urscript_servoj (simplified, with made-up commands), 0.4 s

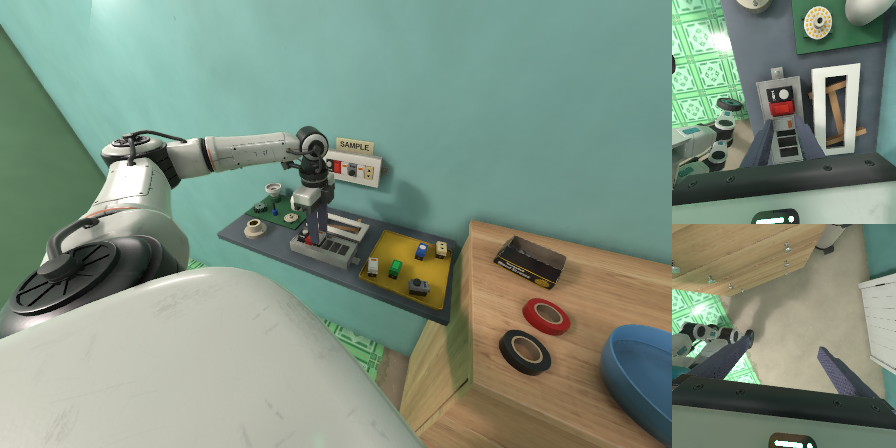R joints 37 107 -24 104 107 -100 7, 307 -523 1064, 0 0 -100, 0 -100 0, 128. L joints 98 89 -99 103 -90 88 -47, 377 492 923, 2 -1 -100, 88 47 1, 39. Torso joints 360. Base. Head 53 38. Camera 122 69 1342, 47 63 -61, 80 -60 0
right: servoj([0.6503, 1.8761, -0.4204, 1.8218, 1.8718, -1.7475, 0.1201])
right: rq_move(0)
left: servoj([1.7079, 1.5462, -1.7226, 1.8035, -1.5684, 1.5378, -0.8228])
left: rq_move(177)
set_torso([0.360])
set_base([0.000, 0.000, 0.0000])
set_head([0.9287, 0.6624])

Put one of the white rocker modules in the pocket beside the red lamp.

right: servoj([0.6485, 1.8747, -0.4171, 1.8213, 1.8713, -1.7494, 0.1212])
left: servoj([1.6827, 1.5287, -1.7369, 1.7953, -1.5824, 1.5154, -0.8131])
left: rq_move(196)
set_base([0.000, 0.000, 0.0001])
set_head([0.9271, 0.6626])
